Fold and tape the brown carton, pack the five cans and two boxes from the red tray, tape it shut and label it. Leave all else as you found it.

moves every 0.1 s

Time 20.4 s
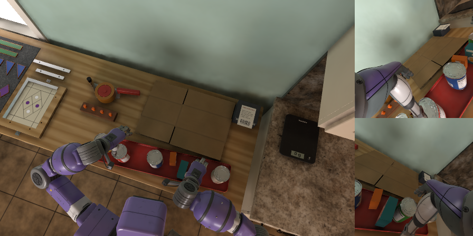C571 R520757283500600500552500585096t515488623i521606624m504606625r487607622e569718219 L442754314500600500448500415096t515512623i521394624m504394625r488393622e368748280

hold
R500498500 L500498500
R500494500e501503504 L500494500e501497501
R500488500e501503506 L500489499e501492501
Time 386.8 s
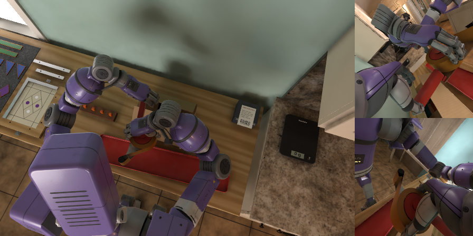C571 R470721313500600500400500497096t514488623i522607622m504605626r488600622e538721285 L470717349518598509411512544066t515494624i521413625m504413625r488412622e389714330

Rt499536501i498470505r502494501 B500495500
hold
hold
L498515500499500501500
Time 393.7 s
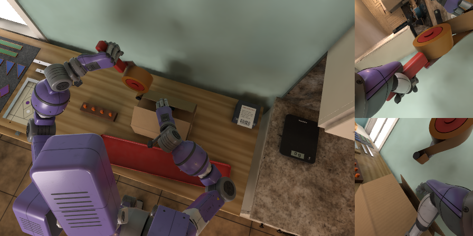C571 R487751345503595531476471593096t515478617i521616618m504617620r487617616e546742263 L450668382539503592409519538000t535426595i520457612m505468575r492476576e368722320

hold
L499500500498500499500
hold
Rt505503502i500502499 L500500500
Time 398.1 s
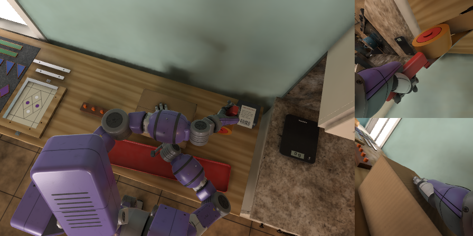C571 R486781344501592538477463590030t554604575i527645596m504654602r482643600e542755248 L557713347532505595420447530000t536426595i520457612m505468575r492476575e450699317

Rt505497502r500501497 L496534502500500504500
Ri498497504m501494506r500501497 L489523504500501505500t503484478
Rr500502496 L484510506501500506500
Rr500503494 L481503507501500507500
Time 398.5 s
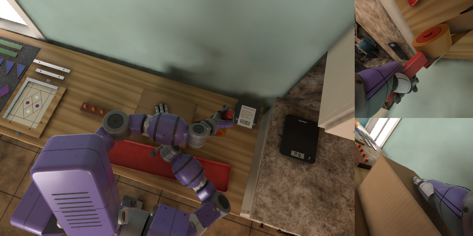C571 R486781344501592538476463590030t554604575i527644596m504653602r482643600e542755248 L553724348532505595424442529000t537426594i520457612m505468575r492476575e448703319

Ri498496504r500504493 L485499506501500506500t502484479
Rt505497501r500504492 L491500504
Rr500502496
hold
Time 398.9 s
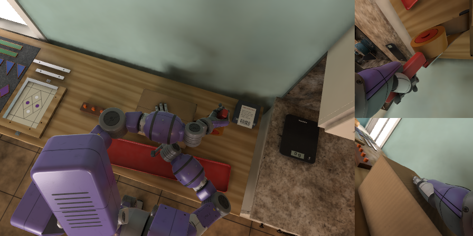C571 R486781344501592538476463590030t555604575i527645596m504654602r482647594e542755248 L549724349531506595425440528000t537425594i520456612m506469575r492478575e445703320

Rt506497501i498495505r500498503
Rt507496501i498494505 L497493502
Ri498494506 L496481502500500503500
Rt508496501 L494471503500500502500
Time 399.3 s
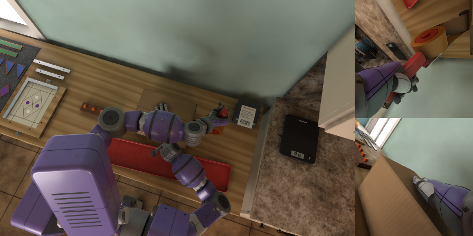C571 R486781344501592538476463590031t556603574i527644595m504654602r482645597e542755248 L549721349531506595424441528000t537425594i520456612m506469575r492478575e445702321

Rt510495501i498494506 L491469503499500501500
Rt501499502m501494507 L482473507498500497500e483481510
Rt499500502i498494506 L470478511496500491500e466488518
Rt497501502 L460485514495500487500
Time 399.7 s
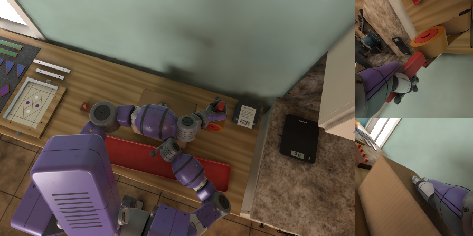C571 R486781344501592538476463590031t558603574i526643596m504654602r482645597e542754248 L542710351530506595419450529000t537425594i520456612m506469575r492477575e437696325

Rt497500502 L456491516494501485500
Rt497500502m501494506 L456494516494501485500
Ri500494507 L456498516494501485500
Rt497500502m502494506 L456500516495500484500
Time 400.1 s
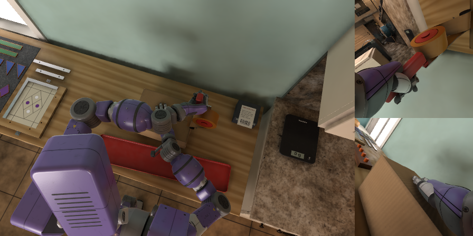C571 R486781344501592538476463590030t556604574i526644596m504654602r482645597e542755248 L525707357532507594409476533000t537425594i520456612m506469575r492477575e416706331

Rt496500502 L456504516495500484500
L457509516495500484500
Rt496500501i501494507 L458511516495501485500
Rt495501501 L461512515496501488500
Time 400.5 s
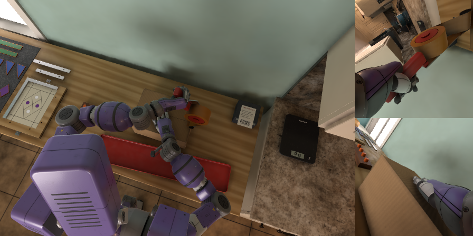C571 R486781344501592538476463590030t554604575i526644596m504654602r482645597e542755248 L508709363534507594406505534000t537425594i520456612m506469575r492477575e396721329

Rm503494507 L465511513497500491500e463517488
Ri501493508 L470510511499500494500
Rt497501501m503493507 L472510511499500496500
R501502499496499500500m502494506 L474510511499500497500
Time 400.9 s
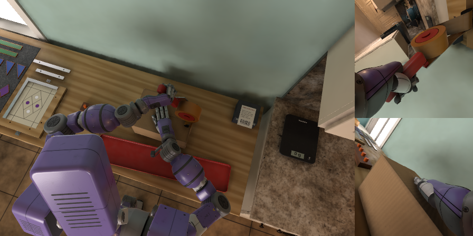C571 R486781344501592538476463590029t551605575i526644596m504654602r482645597e542755248 L494711367535506593408520533000t537425594i520456612m506468575r492477575e383728323

R501493498495498501500t499500500m502494506 L475508510500500498500
R502488489494495501500t502500500m502494506 L477507509500500499500
R503487475495489502500t504499499i501494506 L479506508
R503491462496485503500t505499499i500496504 L481506507501499501500
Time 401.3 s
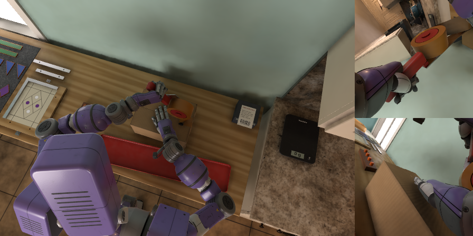C571 R487778341497594534472467590023t551605575i527638603m506648607r482645597e548750247 L486713370536506593409525533000t537425594i520456612m506468575r492477575e374730319

R504496453496482503500i500503496m499504496 L482506507501499500500
R504499453497482503500i499505494m498506494e532468470 L480506507
R504499460498485503500i500506494e527468474 L476505509500500501500
R505499472498489502500i500504496e519474481 L470506511500500501500
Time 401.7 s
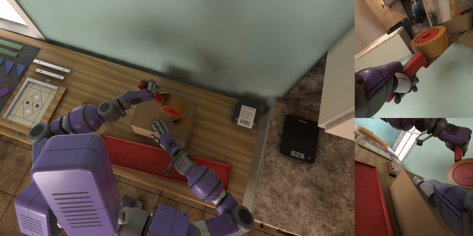C571 R488776320485595528450469581028t555604574i527642599m505653603r482645597e561738234 L476714373536505593410528533000t537425594i520456612m506468575r492477575e367731315

R507500486 L463506514500500501500
R508500495499497501500 L457506516500500501500
R509501497 L455507516500499500500
R509500498500499500500 L456506515
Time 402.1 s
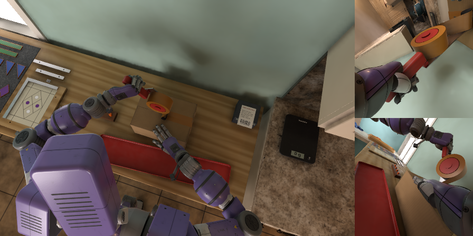C571 R491776316482595526446469578029t555604574i527643597m504653602r482645597e564732230 L460715379536506593411531532000t537425594i520456612m506468575r492477575e356729308

R509501499500499500500 L457506515501500501500
R510501509501502499500 L458506515501500501500
R511501525502507498500 L460507515500500500500
R511502539503512496500 L461506514
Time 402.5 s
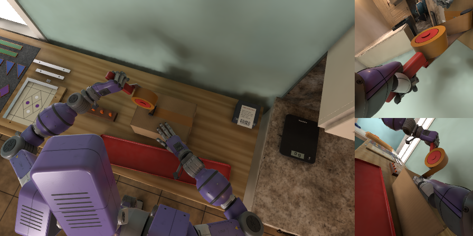C571 R495776320485595528448468580029t555604574i527643597m504653602r482645597e564732231 L443716384536505593412534532000t537425594i520456612m506468575r492477575e348727300

R512502548504514495500 L462506514500499501500
R511506547504515496500 L464506513500499500500
R508511537504513497500 L469506511
R504516522503509498500 L473507509500499499500
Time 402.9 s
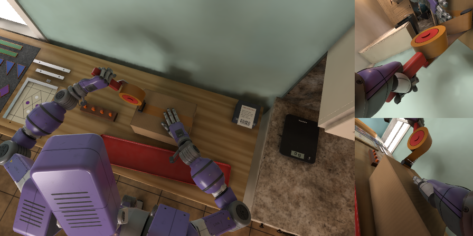C571 R500779338495594534463467587029t555604574i527643597m504653602r482645597e556742240 L429717389536505593413537532000t537425594i520456612m506468575r492477575e343726295

R501515510501505498500 L475509509500499497500e499509492
R500512503500503499500 L475513509499500495500e502515492
L474516510497500492500e504516492
Rt501499501m500497503 L473518511496499489500e505517492
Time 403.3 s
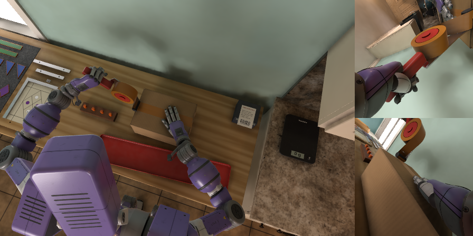C571 R500782341497593538467464587031t555605573i527646594m505655599r482645597e553746241 L418721392537504593417547530000t537426594i520457612m506468574r492477575e344731292

Ri499497504 L473519511495499487500
Rt501499502i499496504m499497504 L473518510495499484500t503483477
L475520509494500482500
Rt501498502i499496505m499496504 L482518507494500485500
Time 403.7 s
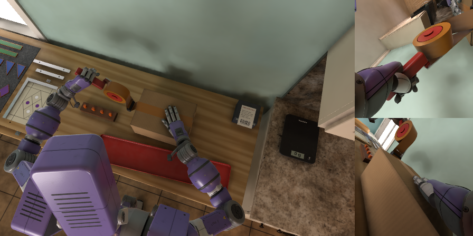C571 R500782341497592538467463587030t555605573i527645594m505655600r482645597e553746240 L407730396537503593429565527000t537426594i520457612m505467574r492476576e347739290

Rt499499503 L491509504
Rt497499503i499496505m499496504 Lr500502497
Rt495500503i499495505m499496505 L500500501499499498500
Rt497499503
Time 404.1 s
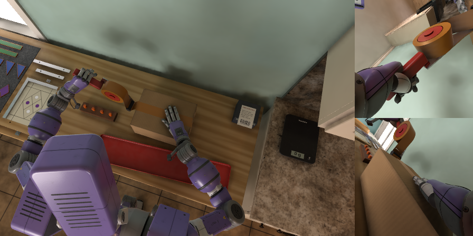C571 R500781341497592538467463587030t555604574i527645595m504654601r482645597e553746240 L405732397537502593432569525000t538426594i520457612m505467574r492476576e349741289

Rt500499502i499495506 L501500501
Rt503497502
hold
Rt503497502i499495506m500496505
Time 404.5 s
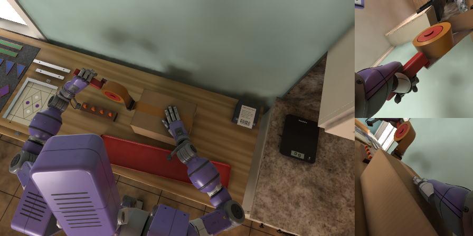C571 R500781341497592538467463587030t554604574i527644596m504654601r482645597e553746240 L405732397537502593433570525000t538426594i520457612m505467574r492476576e349741289

L501500502
R502508499t505497501
Ri499494506m499497504
Rt506497501m499497503
